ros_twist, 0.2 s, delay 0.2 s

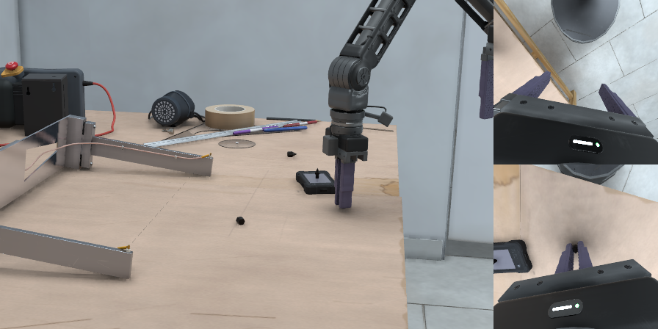R 423 -384 20, 0 0 -100, 31 95 0, 12. L 417 11 262, 0 0 -100, 0 100 0, 110. Camera 1532 817 518, -56 -79 -25, -81 58 1

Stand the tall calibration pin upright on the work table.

right_twist: {linear: {x: -0.001, y: -0.002, z: 0.001}, angular: {x: 0.00, y: 0.00, z: 0.00}}
right_gripper: {position: 0.000}
left_twist: {linear: {x: 0.000, y: 0.000, z: 0.000}, angular: {x: 0.00, y: 0.00, z: 0.00}}
left_gripper: {position: 0.110}
